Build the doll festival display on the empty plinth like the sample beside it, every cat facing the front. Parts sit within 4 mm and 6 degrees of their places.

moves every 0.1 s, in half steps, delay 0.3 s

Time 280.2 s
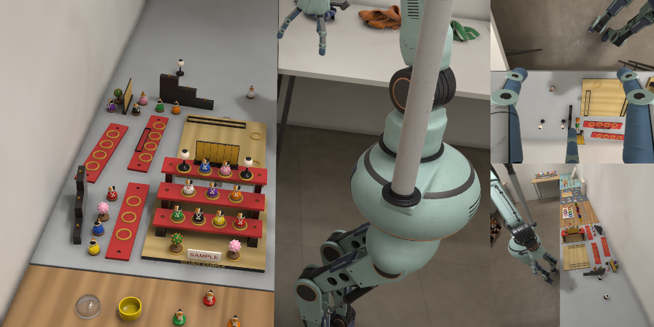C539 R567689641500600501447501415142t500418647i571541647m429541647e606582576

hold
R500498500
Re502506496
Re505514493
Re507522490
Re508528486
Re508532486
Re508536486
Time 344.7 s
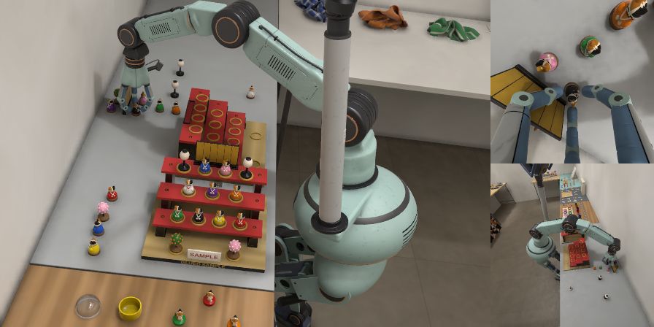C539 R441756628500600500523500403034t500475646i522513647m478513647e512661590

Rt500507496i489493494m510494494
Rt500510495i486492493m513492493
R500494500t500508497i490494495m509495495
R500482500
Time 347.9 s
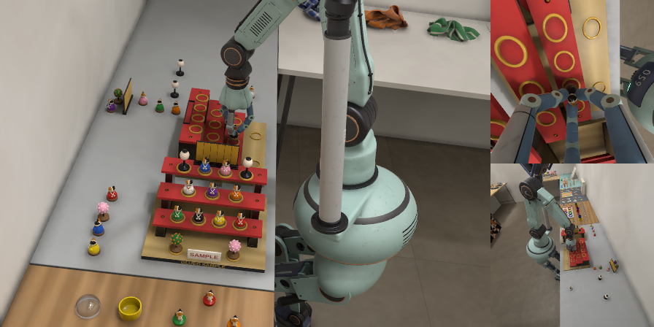C539 R518739585506600499569496428013t500485646i513507646m488507645e562607564

R500504500503500499500
R500506500505502498500
R500508500506504496500
R502508501506502496500
R502508501
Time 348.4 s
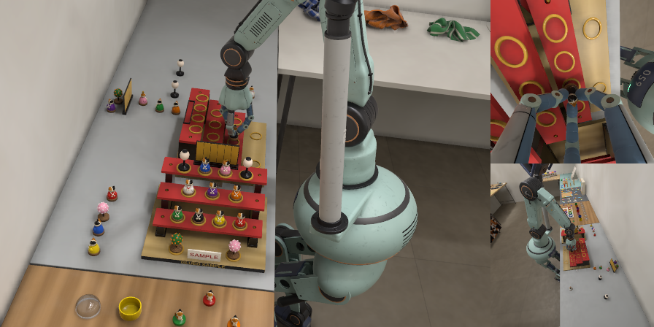C539 R518740585507600501569496428013t500485646i513507646m488507645e562607565

R501506498503502499500
R499508497
R500508496
R499508497
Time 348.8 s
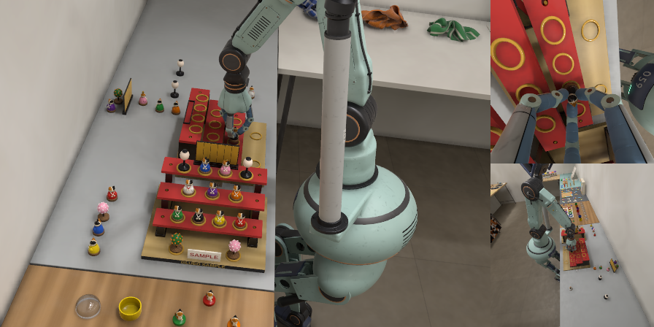C539 R519741585509600504568497426013t500485646i513507646m488507645e560608565

R500506500
R500504500
hold
hold
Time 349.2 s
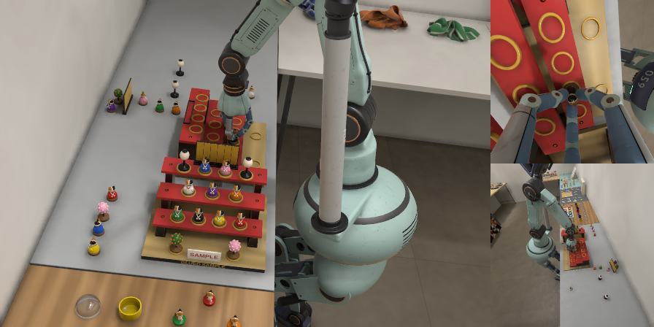C539 R518743585509600504567497426013t500485646i513507646m488507645e558608565

Rt500506497i494495496m505495497
Rt500502499i498498499m502498499
Rt500499500i501501500m499501500
Rt500497500i503502500m497502500
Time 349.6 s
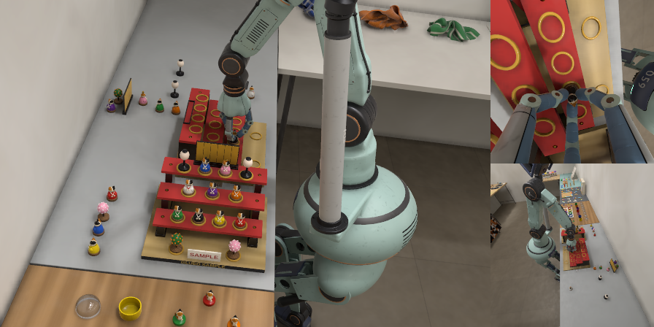C539 R518743585509600504567497426013t500485646i513507646m488506645e558608565

Rt500496500i504502500m496502500
hold
Ri503502500m497502500
Rt500499500
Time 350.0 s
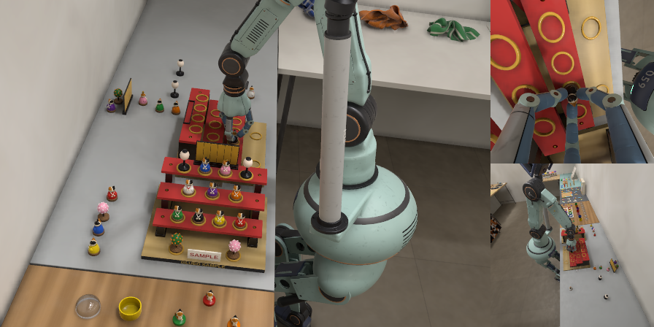C539 R518743585509600504567497426019t500482646i516509646m486508646e558608565

R500498500t500499500m498502500
R500488500m499501501
R500476500m499501501
R498456499
R490440493500504500500
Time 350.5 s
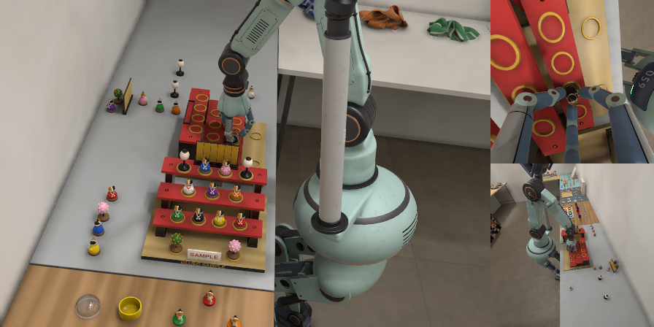C539 R518743585509600504567497426025t500479646i518511646m482510646e559608565

R467438475499516502500
R438446456501528503500
R413458440503540503500
R400474428503548503500
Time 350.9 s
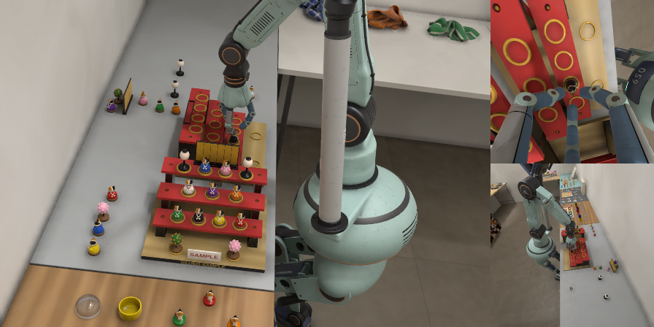C539 R517732584508600504565498424026t500479646i519511646m482511647e567605561

R394488423500550504500
R390498422499550506500
R390502422499552506500
R390504422499552506500
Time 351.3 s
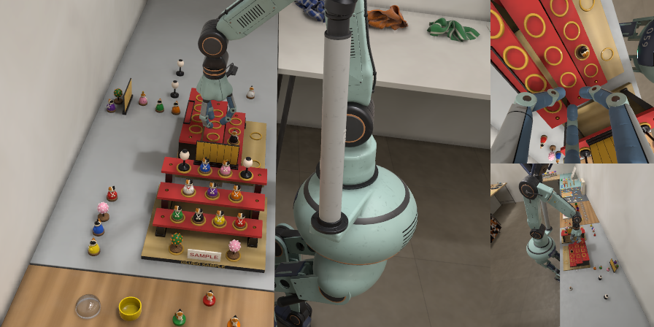C539 R500724572507600504543501410026t500479646i519511646m482511647e562606561

R392508423499552506500
R392514423499552506500
R393532425499550506500
R398550429498546506500
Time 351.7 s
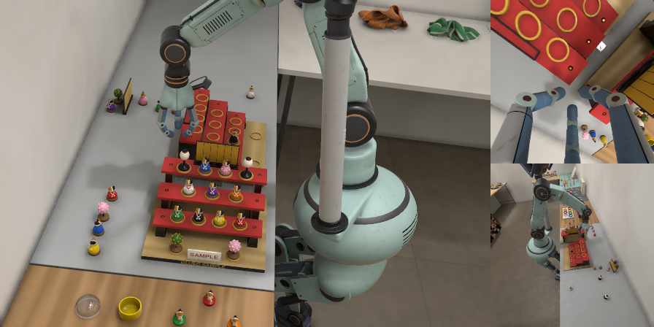C539 R474724553504600502502502400026t500479646i519511646m482511647e541615557

R410556437498542504500
R424554445498536504500
R443552460498528504500
R461552474498520504500
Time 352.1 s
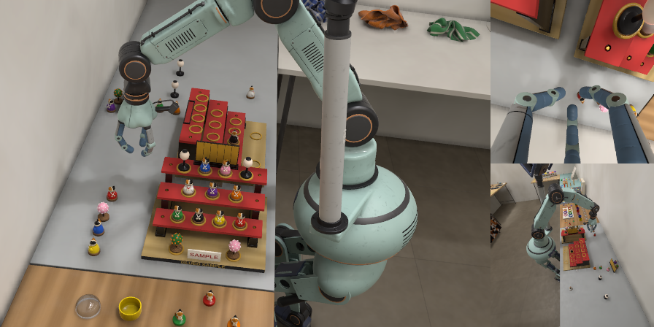C539 R451731537502600501466502406026t500479646i519511646m482511647e523629549

R478544486
R491532496501504503500
R496520500
R500510500499500502500
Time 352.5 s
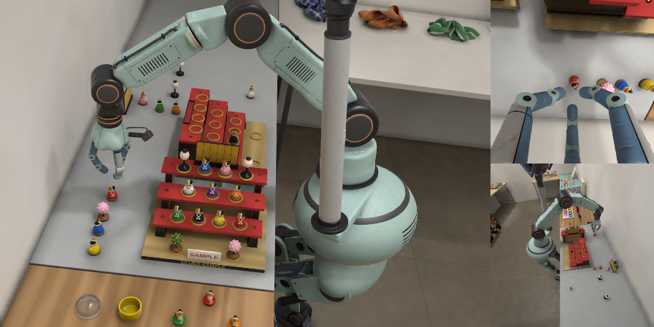C539 R440742529501600500449501414026t500479646i519511646m482511647e514639545

R500504500
hold
hold
Rt500495500i503502500m496502500
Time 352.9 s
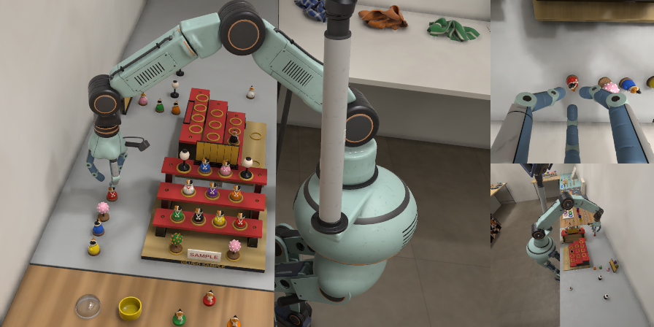C539 R439746528500600500448500415026t500479646i519511646m482511647e513640545

hold
hold
hold
R500506500500502500500
R503512499500506500500i501500500
